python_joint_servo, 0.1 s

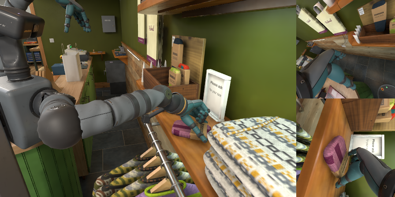R joints 65 126 -67 110 80 -35 -29, 308 -598 21, 16 -69 -70, 97 22 0, 69, tips 15 -11 123, 15 102 124, 6 43 74, -10 40 66, -22 39 59. L joints 163 5 -97 55 122 -107 52, 324 -8 337, 0 0 -100, -100 0 0, 96, tips 15 12 123, 21 -106 124, 4 -106 125, -13 -107 122, -28 -104 102. Torso joints 848. Camera -223 -701 348, 79 48 -38, 52 -85 -1
right.servo_j([1.135, 2.203, -1.170, 1.915, 1.396, -0.609, -0.511])
right.gripper.move(0.069)
right.move_thumb(0.015, -0.011, 0.123)
right.move_index(0.015, 0.102, 0.124)
right.move_middle(0.006, 0.043, 0.074)
right.move_ring(-0.010, 0.040, 0.066)
right.move_little(-0.022, 0.039, 0.059)
left.servo_j([2.846, 0.091, -1.698, 0.954, 2.132, -1.874, 0.912])
left.gripper.move(0.096)
left.move_thumb(0.015, 0.012, 0.123)
left.move_index(0.021, -0.106, 0.124)
left.move_middle(0.004, -0.106, 0.125)
left.move_ring(-0.013, -0.107, 0.122)
left.move_little(-0.028, -0.104, 0.102)
torso.move(0.848)

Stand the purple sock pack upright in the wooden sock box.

right.gripper.move(0.059)
right.move_thumb(0.015, -0.006, 0.125)
right.move_index(0.015, 0.094, 0.125)
right.move_middle(0.006, 0.044, 0.074)
right.move_little(-0.021, 0.039, 0.059)
